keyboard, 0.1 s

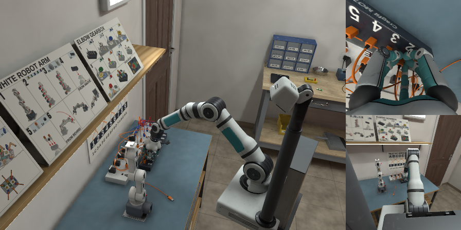R -94 1223 1457, -24 97 8, -58 -8 -81, 13, tips 0 -15 143, 11 -4 142, 7 10 142, -6 16 144, -16 -9 144. Base. Camera 1289, 3 53 85, 100 -5 0

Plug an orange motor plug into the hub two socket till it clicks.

> d1 w1 q1 l3 x13 thumb 0 1 0 index -1 0 -1 middle -1 -2 0 ring 2 -1 -1 little 2 0 0
